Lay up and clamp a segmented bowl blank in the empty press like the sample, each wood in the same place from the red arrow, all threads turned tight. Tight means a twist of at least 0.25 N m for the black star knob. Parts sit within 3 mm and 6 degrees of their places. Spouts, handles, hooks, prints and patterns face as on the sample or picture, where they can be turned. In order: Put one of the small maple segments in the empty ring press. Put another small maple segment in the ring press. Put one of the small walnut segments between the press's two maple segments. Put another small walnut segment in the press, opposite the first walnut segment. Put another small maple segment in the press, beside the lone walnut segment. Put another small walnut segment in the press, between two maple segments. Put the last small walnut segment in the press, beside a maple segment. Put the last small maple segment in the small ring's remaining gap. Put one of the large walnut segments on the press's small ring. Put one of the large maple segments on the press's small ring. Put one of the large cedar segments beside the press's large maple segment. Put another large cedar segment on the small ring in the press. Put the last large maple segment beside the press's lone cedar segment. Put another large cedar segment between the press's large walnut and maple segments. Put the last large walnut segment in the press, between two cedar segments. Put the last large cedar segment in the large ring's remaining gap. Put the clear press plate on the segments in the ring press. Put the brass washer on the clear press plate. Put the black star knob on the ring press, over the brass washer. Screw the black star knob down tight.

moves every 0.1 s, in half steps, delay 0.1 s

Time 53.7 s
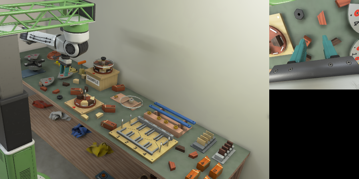C528 R382740732491599490425500566044e341648679

B494547500
B494547500
B494547500
B494547499
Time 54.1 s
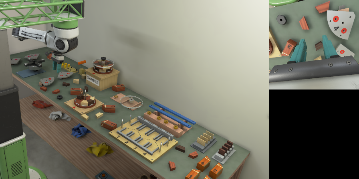C528 R367740744491599490425500566044e324648692

B494545499
B494543500
B495542500
B495540500
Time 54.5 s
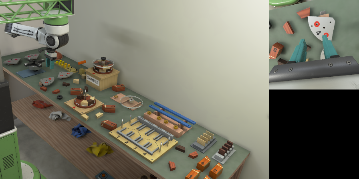C528 R349740758491599490425500566044e308648704

B495538500
B495535500
B496532499
B497529499
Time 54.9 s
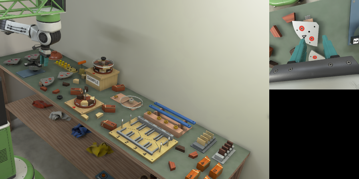C528 R336740767491599490425500566044e294648715

B497525500
B497521500
B497518500
B498515500
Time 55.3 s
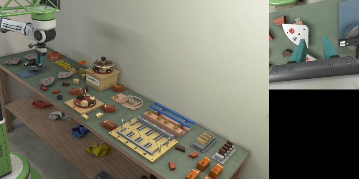C528 R326740775491599490425500566044e285648722

B499511500
B499506500
hold
hold
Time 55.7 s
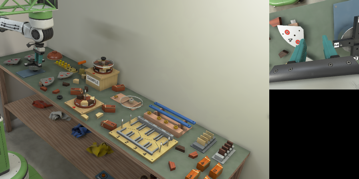C528 R322740778491599490425500566044e281648725

hold
hold
R513490500502508499500
R532482502502518499500
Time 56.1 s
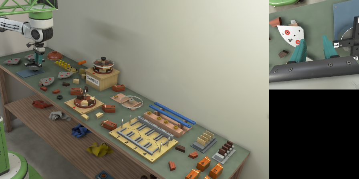C528 R322740778491599490426500567044e281648725

R565486505503532498500
R589500506502542496500
R605512507503546495500
R609520509503548495500e545516564
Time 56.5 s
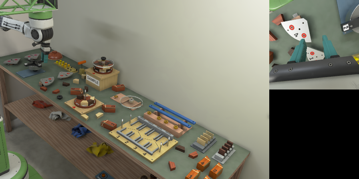C528 R337738779491599494445500583044e284647731

R610522510503550495500
R610524513501550494500
R609524519501550494500
R607526526502550493500
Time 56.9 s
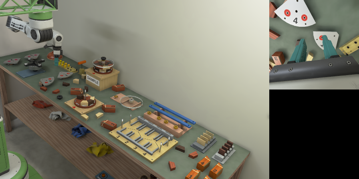C528 R360743781493600498478500598044e295652745

R606524531501550492500e577524559
R603524534499550493500
R602524539501548494500
R600526543501544494500
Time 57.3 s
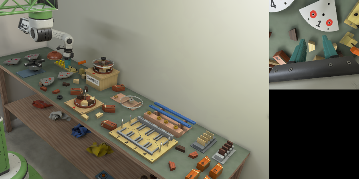C528 R382749788498600500515501599044e311658757

R597526546499528496500e593530541
R593528547e597526536
R582532543502502499500
R568536535
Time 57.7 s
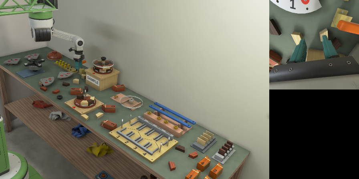C528 R403755798500600499532501595044e331664766

R545534525
R526528513
R509516505
hold
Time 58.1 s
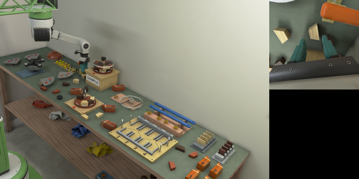C528 R412762802500600500532500595044e343670768

hold
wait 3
R497500500
hold
hold
